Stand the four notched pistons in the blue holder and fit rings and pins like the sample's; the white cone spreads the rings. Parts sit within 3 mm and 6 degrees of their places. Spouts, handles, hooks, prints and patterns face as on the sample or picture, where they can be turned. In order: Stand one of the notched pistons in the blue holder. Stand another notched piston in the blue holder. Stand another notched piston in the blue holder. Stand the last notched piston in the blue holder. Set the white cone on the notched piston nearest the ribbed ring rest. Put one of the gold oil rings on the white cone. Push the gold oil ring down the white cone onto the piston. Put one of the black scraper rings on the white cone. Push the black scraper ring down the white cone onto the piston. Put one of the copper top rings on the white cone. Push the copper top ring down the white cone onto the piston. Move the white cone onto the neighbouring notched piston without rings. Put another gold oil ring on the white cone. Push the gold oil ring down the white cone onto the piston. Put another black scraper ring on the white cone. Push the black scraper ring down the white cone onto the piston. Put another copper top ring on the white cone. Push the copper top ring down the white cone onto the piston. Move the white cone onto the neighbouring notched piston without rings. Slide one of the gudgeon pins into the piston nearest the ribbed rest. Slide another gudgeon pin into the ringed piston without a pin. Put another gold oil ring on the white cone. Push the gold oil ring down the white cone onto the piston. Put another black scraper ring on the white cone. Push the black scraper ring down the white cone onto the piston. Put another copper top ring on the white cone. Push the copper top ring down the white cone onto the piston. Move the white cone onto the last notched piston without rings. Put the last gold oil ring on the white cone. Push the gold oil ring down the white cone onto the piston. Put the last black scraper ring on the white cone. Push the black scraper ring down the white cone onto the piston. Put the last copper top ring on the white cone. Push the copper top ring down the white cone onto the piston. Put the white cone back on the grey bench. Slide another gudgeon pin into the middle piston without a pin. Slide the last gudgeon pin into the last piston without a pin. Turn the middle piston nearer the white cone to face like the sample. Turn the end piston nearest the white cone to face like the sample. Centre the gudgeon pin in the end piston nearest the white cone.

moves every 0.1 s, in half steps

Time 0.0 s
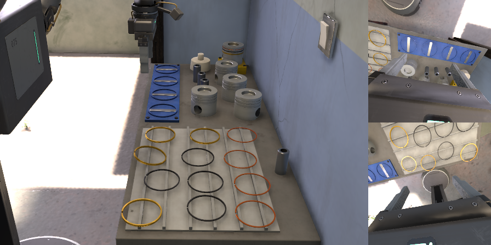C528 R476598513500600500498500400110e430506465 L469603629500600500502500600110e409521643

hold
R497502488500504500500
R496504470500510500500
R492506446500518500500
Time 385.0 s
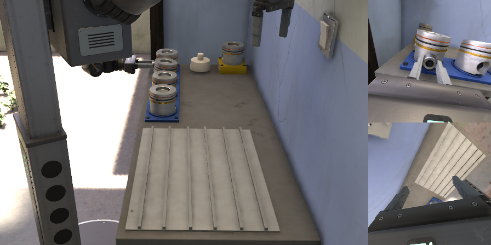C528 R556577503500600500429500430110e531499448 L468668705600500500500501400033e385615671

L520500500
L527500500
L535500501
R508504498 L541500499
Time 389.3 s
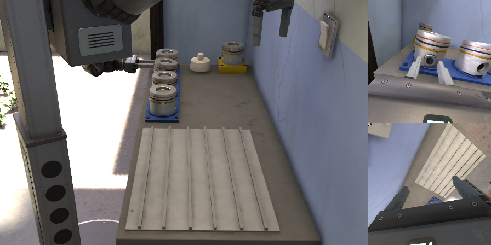C528 R556577503500600500429500430110e531499448 L469668705600500499499500400040e385615671

L502500500500500500460
hold
hold
hold
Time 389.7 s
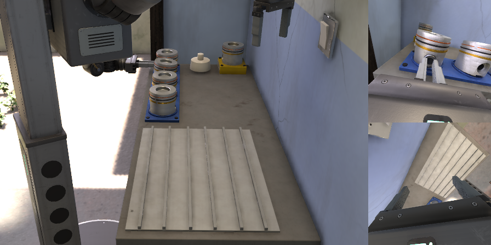C528 R556577503500600500429500430110e531499448 L469668705600500500500500400014e385615671

hold
hold
hold
L506500501
L515500501
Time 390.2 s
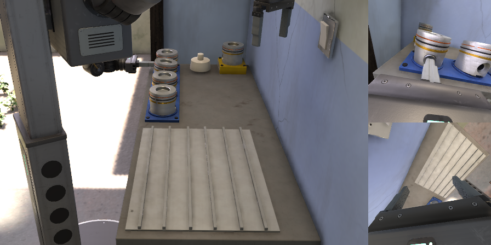C528 R556577503500600500429500430110e531499448 L469668705600500500500500400000e385615671

L520500500
L520500498
L528500498
L536500498
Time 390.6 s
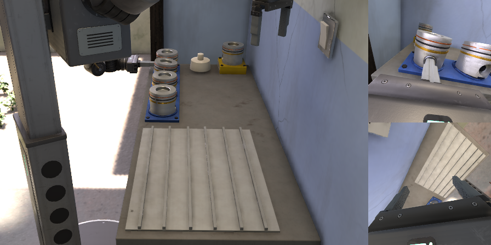C528 R555577503500600500429500430110e531499448 L470668705600500500500500400000e386615671

R506504499 L545500498
R507504496 L547500498
hold
L526502498
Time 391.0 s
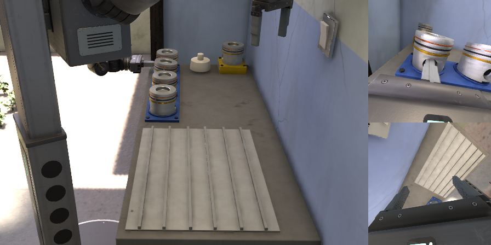C528 R555577503500600500429500430110e531499447 L475667705600500500500500400000e389615672

hold
R507502503
L518502498
R507504503 L504502499
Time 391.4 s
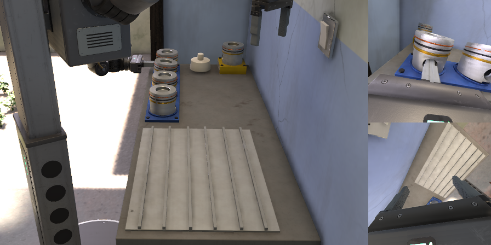C528 R555577503500600500429500430110e531499447 L475667705600500500500500400000e389615672

L487500499
L465494499500500508500
R500500500 L445486502501500516540
R497498503 L442476505501500524540
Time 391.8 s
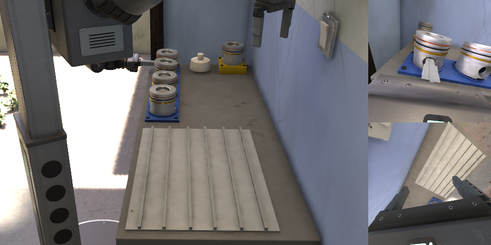C528 R557577503500600500429500430110e531499447 L469666705600506499499500400000e382608677

L451476502500500529540
L460474503501500531540
L467476499501502531540
R502500498 L473478498499502525540
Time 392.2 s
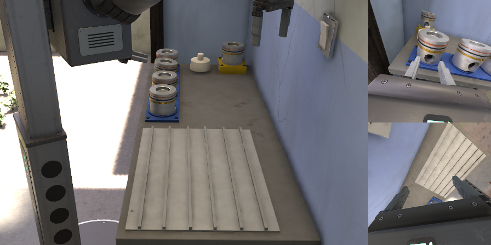C528 R556577503500600500429500430110e531499448 L461662706597524500500500400045e372585688

R499498496 L481484498500502516540
L492492500500500508540
L498498502500500502529
hold
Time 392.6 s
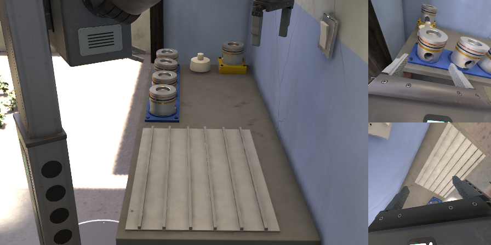C528 R556577503500600500429500430110e531499448 L457659705594534500500500400109e369578690

hold
L501478496500502502500
L505458493501504506500
L513446485505508513500
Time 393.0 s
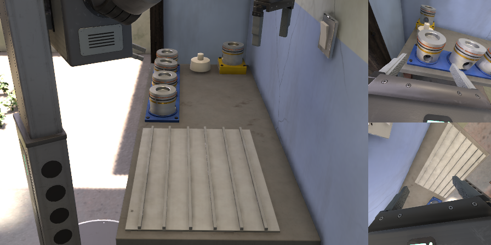C528 R556577503500600500429500430110e531499448 L458655705593536499498500400110e367574690

L523450473509514523500
L527464465510518528500
L527480463511520532500
L524494462511520532500
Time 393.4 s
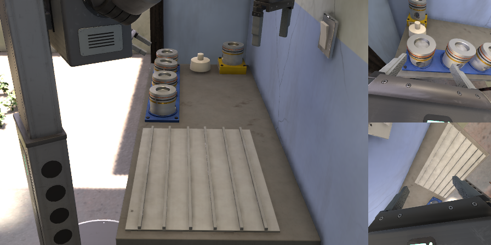C528 R556577503500600500429500430110e531499448 L463647698584553492486506401110e364562692

R500500500 L523498464511520532500
L523502466511520532500
L523502466512520534500
L523502466512520534500
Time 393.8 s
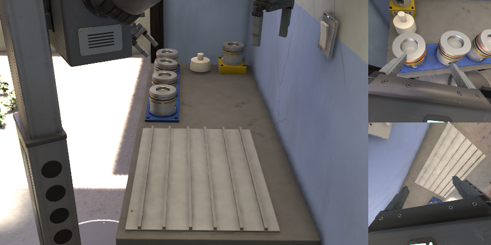C528 R556577503500600500429500430110e531499448 L468647692570570486472509404110e369562694

L521500467511520532500
L519502467511518532500
L520500469512518534500e585500516
L520500469512520534500
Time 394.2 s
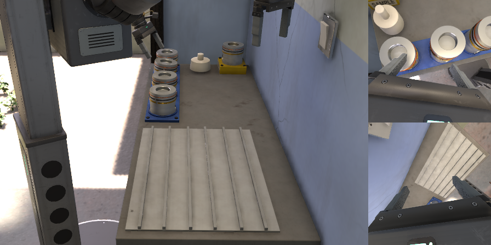C528 R556577503500600500429500430110e531499448 L473647684547587484456508411110e383563697

L522498469512520534500
L520500469511518532500
L522498469511520532500
L522498469512520534500
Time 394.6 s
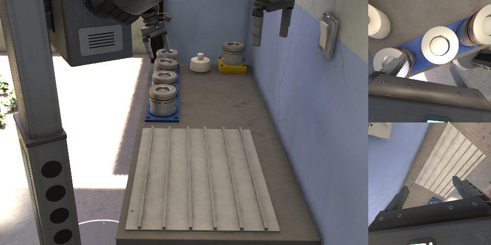C528 R556577503500600500429500430110e531499448 L478647678523596487442503419110e404562698

L522496469512518534500e623482483
L521496467511518532500e624468475
L522494469511518530500e620460468
L521494473510516527500e607458464
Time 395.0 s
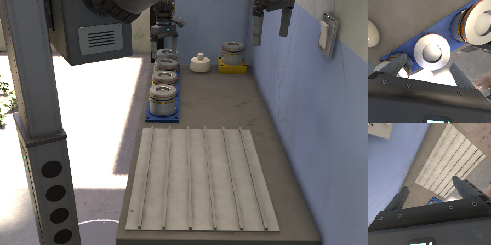C528 R556577503500600500429500430110e531498448 L482646672501600492433495426110e430556694

L514496481509512521500e577466467
Le545482482
L502498498501502504500
L496502501
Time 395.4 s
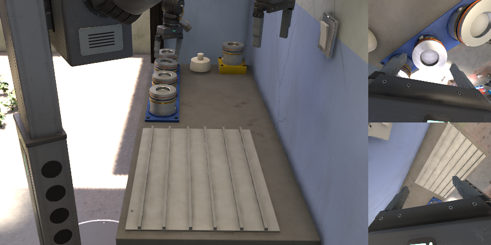C528 R556577503500600500429500430110e531499448 L484645669488599497428489431110e441552690

hold
hold
hold
L498518498e500500498
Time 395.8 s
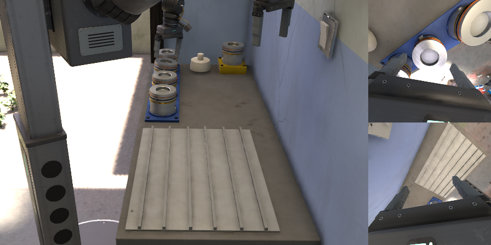C528 R556577503500600500429500430110e531499448 L485645669488599497428489431110e441552690

L496534499e507506496
L496538499e507512496
L496532499e503512497
L498518498
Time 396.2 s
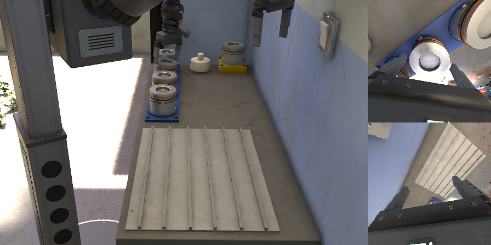C528 R556577503500600500429500430110e530499448 L484652668488599497428489431110e443554689

hold
hold
L500500500500500498473
hold
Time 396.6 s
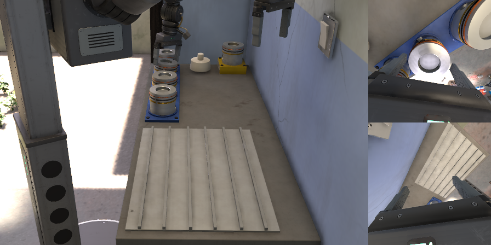C528 R556577503500600500429500430110e531499448 L484653668488599497428489431110e442554689

hold
hold
hold
hold
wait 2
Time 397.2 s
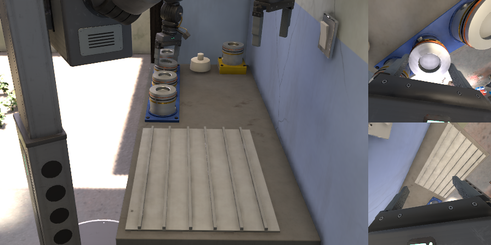C528 R556577503500600500429500430110e531499448 L484653668489599497428490431098e442554689

L500492500501500496500
L498484500502500489500
L498484500505500485500
L496488499505500485500
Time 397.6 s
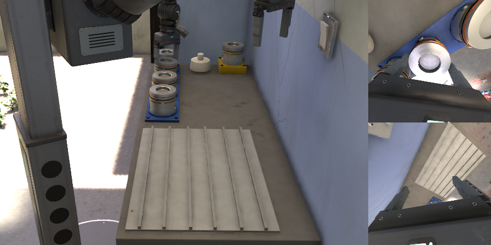C528 R557577503500600500429500430110e531499448 L484652669494600498428494431098e438554691

L497492497502500489500
hold
hold
hold
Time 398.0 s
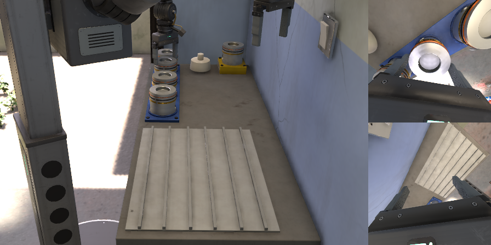C528 R556577503500600500429500430110e531499448 L483652669500600499428500431098e435554692

L500494500502480500500
L498494500502456500500
L498494498500432500500
L500492498500414500500
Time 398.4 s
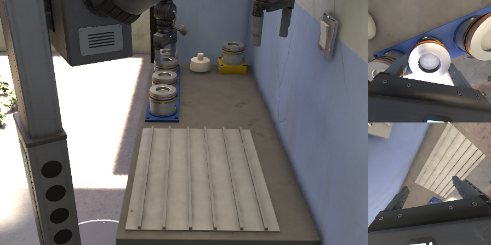C528 R556577503500600500429500430110e531499448 L483652669500600500451500413098e435555692

L500494500500404500500
L500494500500402500500
L500494498500402500500e498504500
L500494498500402500500
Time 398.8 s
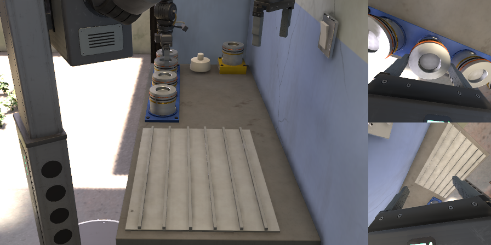C528 R556577503500600500429500430110e531499448 L483652669500600500521500402098e434558693

L498494498500402500500
L500494498500402500500e502498500
L502494498500402500500e506488499
L500494498500402500500
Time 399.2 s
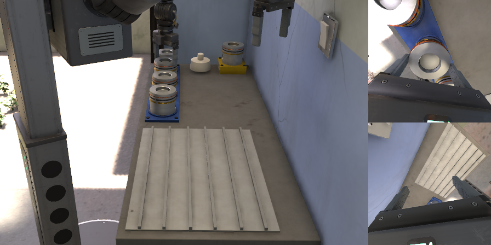C528 R556577503500600500429500430110e531499448 L483652669500600500581500441098e434558693

L498492498500402500500
L498494498500402500500e502496500
L500494500500400500500e508488498
L500494500500400500500
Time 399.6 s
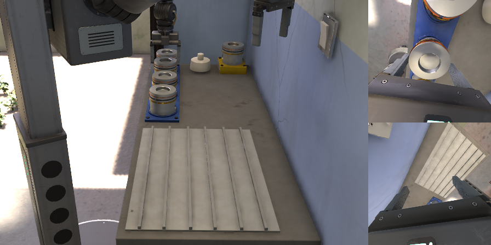C528 R556577503500600500429500430110e531498448 L483652669500600500600500510098e434558693

L500492498500402500500
L500492498500410502500e500502500
L503494503497444507500e513492495
L506492507494480510500
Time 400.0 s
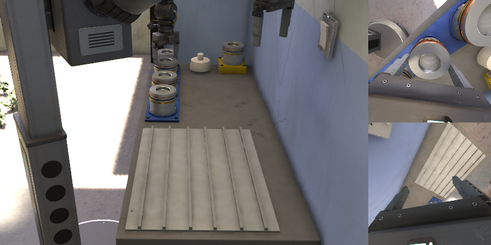C528 R556577503500600500429500430110e531498448 L483652669498600499576502565098e434559692

L506492507492496510500e521482493
L505488503494500510500e523484493
L504486501e513486495
Le506494499
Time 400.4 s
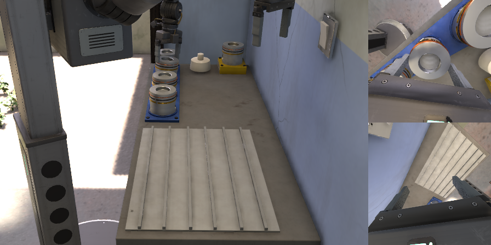C528 R557577503500600500429500430110e531499448 L485651670492599494575510566098e438556691

L496494501500500500500
hold
hold
L497498497498500500500
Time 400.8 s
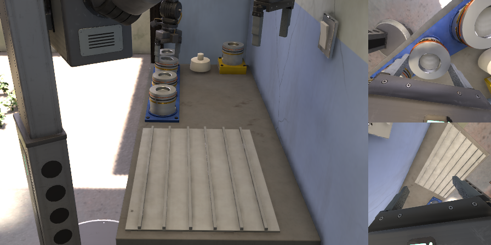C528 R556577503500600500429500430110e531499448 L485651670492600494575510566098e438556691

L495502495
L498502498
L502498502
hold
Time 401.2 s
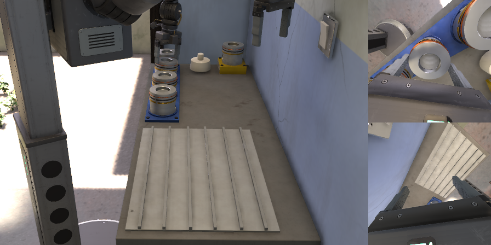C528 R556577503500600500429500430110e531499448 L484652670492599493575511565098e438557691

L500496500502500498500
L497500497507500492500
L492504493510500490500
L490504494508500490500
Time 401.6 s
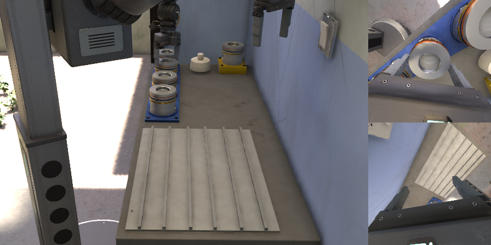C528 R556577503500600500429500430110e531499448 L484653670495600496575506566098e436558692

L493502495505500493500
L495500497
hold
L500496498
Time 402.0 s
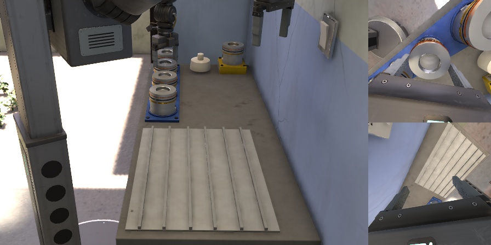C528 R556577503500600500429500430110e531499448 L483654669500600500575501566098e434559692

hold
L500500498500500500512
hold
hold
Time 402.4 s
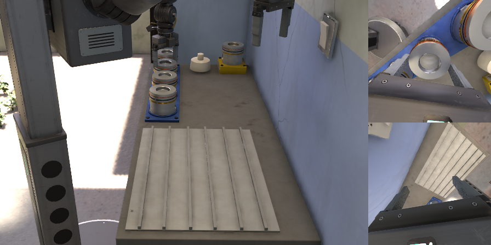C528 R556577503500600500429500430110e531499448 L483655669500600500575500566101e434559692

hold
L498498500
L498480502
L498460511
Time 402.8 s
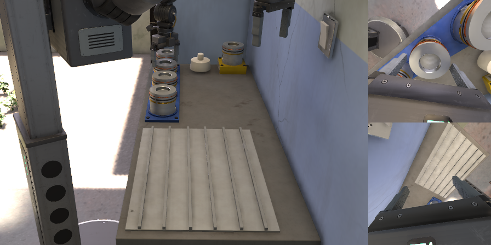C528 R556577503500600500429500430110e531499448 L483654669499600500575501566110e434558693

L500450539e486460509
L501452569
L502474594
L502498604
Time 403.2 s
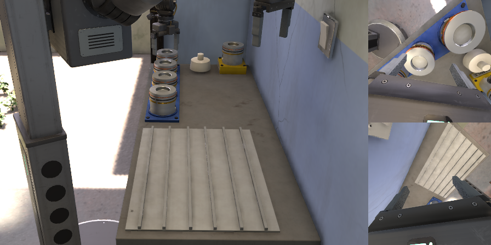C528 R556577503500600500429500430110e531499448 L483644682500600500575500566110e429551695

L503510606
L503510600
L502506575
L500504549
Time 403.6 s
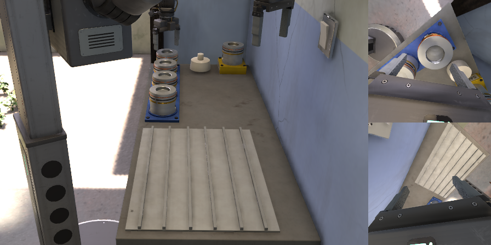C528 R556577503500600500429500430110e531499448 L483646702499600499575501566110e429552695

L501502522
hold
hold
L502516500
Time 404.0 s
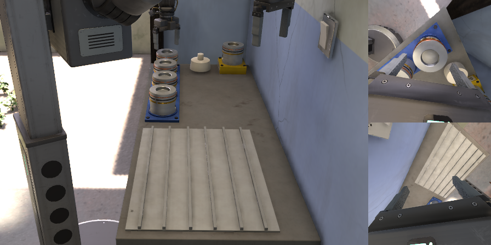C528 R556577503500600500429500430110e531499448 L483646705499600500575501566110e429553695

L502532502
L500538502
L500532500
L500520500
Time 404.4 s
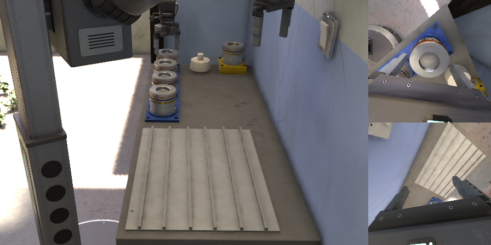C528 R556577503500600500429500430110e531499448 L484653705499600500575501566110e431557694

hold
hold
L500498498502500498473
hold
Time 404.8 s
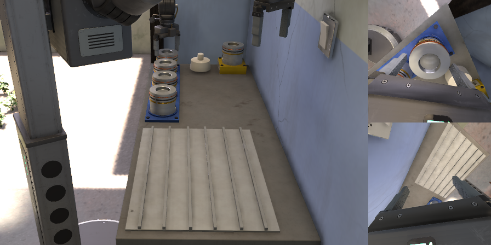C528 R556577503500600500429500430110e531499448 L483654705500600500575500566110e430557694

L500500500500500500500
hold
hold
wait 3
L500492500
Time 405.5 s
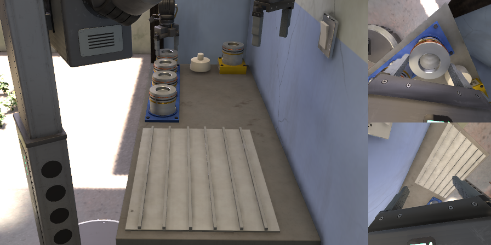C528 R556577503500600500429500430110e531499448 L484654705500600500575499566098e430557694

L500486500
L500480500e498484500
L500476498e498480502
hold
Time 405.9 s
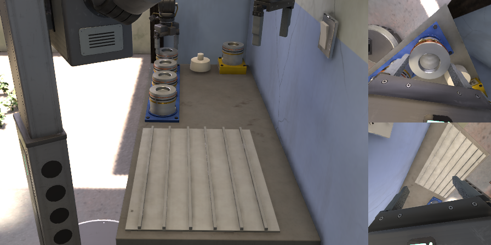C528 R556577504500600500429500430110e531499448 L484653705500600500575500566098e430555694

L499484496
hold
L500490500
L498494500500504500500
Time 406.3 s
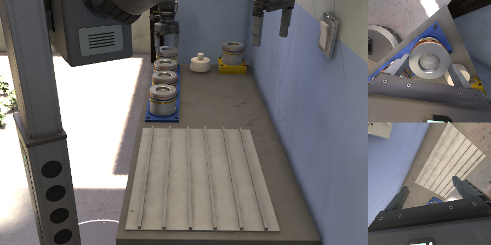C528 R556577503500600500429500430110e531499448 L483651705500600500575500566098e430554694

L498492498500520500500
L500492498500542500500
L502492498500568500500
L500492498500588500500
